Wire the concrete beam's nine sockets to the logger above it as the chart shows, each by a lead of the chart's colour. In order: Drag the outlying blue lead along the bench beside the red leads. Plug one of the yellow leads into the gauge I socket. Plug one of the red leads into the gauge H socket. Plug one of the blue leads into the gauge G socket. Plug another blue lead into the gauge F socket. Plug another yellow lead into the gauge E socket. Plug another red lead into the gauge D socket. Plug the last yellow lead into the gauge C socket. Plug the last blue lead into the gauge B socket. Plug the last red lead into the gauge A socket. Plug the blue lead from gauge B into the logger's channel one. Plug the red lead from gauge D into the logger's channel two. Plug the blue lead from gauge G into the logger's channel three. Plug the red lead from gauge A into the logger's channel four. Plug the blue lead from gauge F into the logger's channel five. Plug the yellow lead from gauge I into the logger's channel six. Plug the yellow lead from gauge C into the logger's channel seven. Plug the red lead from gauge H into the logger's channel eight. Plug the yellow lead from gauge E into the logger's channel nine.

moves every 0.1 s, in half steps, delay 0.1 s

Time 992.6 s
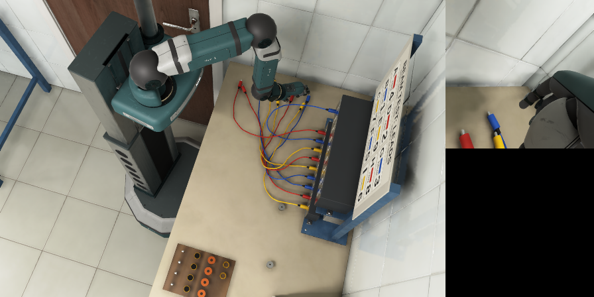C567 R569881465528595513593470520048t515505623i515592626m506544575e522752446

R480516497537530516500t501510486i501488483
R483516495539532517500t501511490i501490487
R483518495537532516500t501510495i501490492
R485520494535532516500i501490498
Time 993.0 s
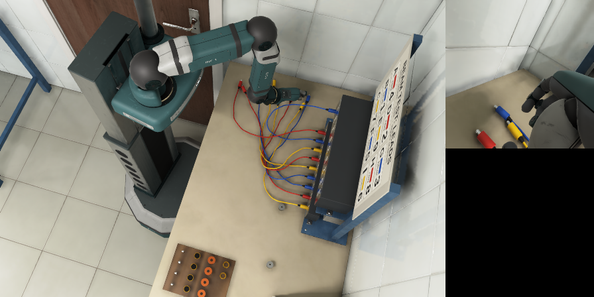C567 R565884465522592533598479492027t517518608i517577608m506544575e522754446

R488520492533532515500t500504499i500495500
R488518492529528514500t500501500i501495500
R488518492524522511500i500497500
R491514495517516507500
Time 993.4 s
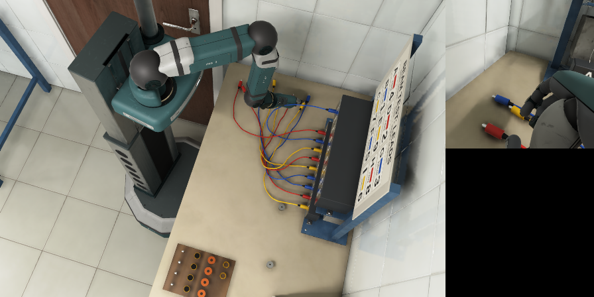C567 R562888465521584550595495468018t517524606i517569608m506544575e523758445

R493512496511510505500t500503500
Rt500501500i500498500
R499502498502502501500t500504499i501495499m500500498
R500500500t500501499i500498499m500500499
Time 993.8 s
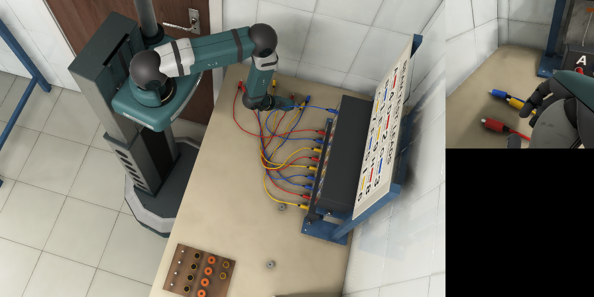C567 R561890464522581554592500461015t517525607i517566608m506544575e523761445

Rt500504499i500497499m500500498
R501500502t500501501i499502501m500500501
R510504509500498500500t500500501
R519510520500496500500
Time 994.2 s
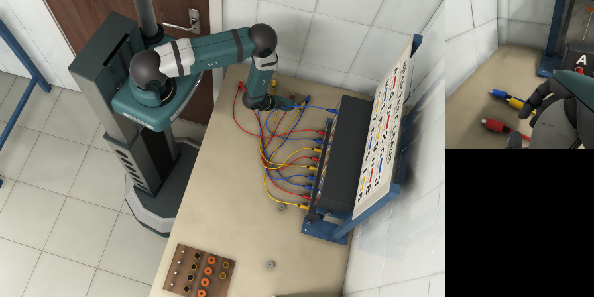C567 R561890465522581554592500461011t517528606i518565608m506544573e523761445

R526520528500494500500i500501500
R528528528
R521532522500496500500
R511534511t501505500i501495500
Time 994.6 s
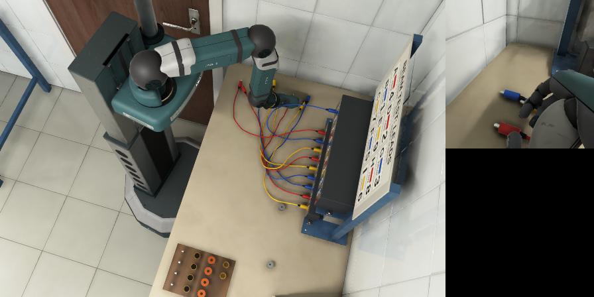C567 R566895470521581555593500464012t517527607i517566608m506544574e523765447

R505528504
R502520501i500495500
R501510498i500495500
R501504498t500501500i501495500
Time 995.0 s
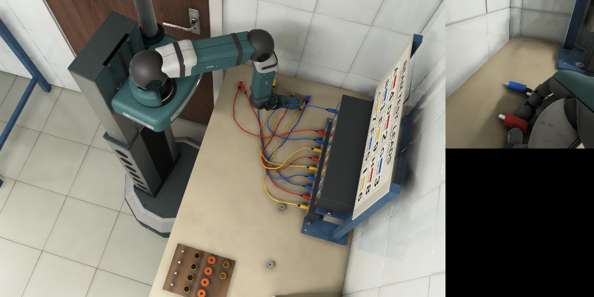C567 R567900472520581555594500465005t518532607i518561608m506544574e522771448

Rt500502500i501495500
Rt500501499i501497499
Rt500507496i501492495m500500498
Rt501514492i502487491m500500497
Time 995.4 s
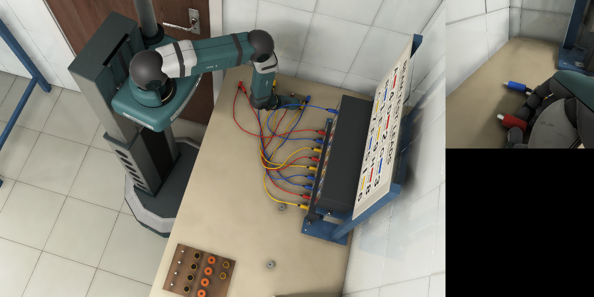C567 R568900471521581555594500465003t518532607i519558608m506544574e522772448

Rt501511494i502490493m500500497
Rt501511495i501489494m500500497
Rm500500497
Rt501507497i500492497m500500497
